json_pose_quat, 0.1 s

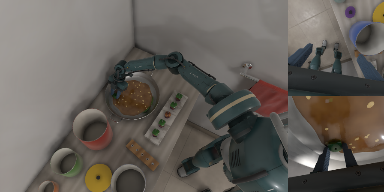R 392 -663 21, 37 17 -91, -45 89 -1, 32. L 480 -11 302, 0 0 -100, 0 -100 0, 110. Base. Camera 474 -89 1083, -20 -41 -89, -91 42 1
{"right": {"position": [0.392, -0.663, 0.021], "rotation": [0.204, -0.230, 0.951, 0.043], "gripper": 0.032}, "left": {"position": [0.480, -0.011, 0.302], "rotation": [0.000, -1.000, -0.001, 0.000], "gripper": 0.110}, "base": [0.000, 0.000, 0.000]}

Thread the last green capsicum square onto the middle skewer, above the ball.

{"right": {"position": [0.392, -0.663, 0.026], "gripper": 0.030}}
